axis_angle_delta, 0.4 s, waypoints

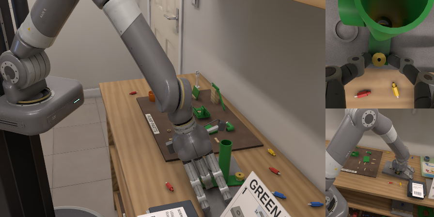R 656 -26 60, 30 16 -94, 50 -87 1, 28, tips 0 -27 175, 30 119 162, 0 24 177, -30 118 163. Camera 818 -793 675, -31 83 -46, 94 35 0

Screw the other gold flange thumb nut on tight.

position: 0.3 -0.1 0.0; rotation: 0.01 0.00 1.00 30.4; gripper: 2.9; thumb: 0.0 -0.1 0.1; index: 0.0 0.5 -0.5; middle: 0.0 0.0 0.0; ring: 0.0 0.7 -0.6
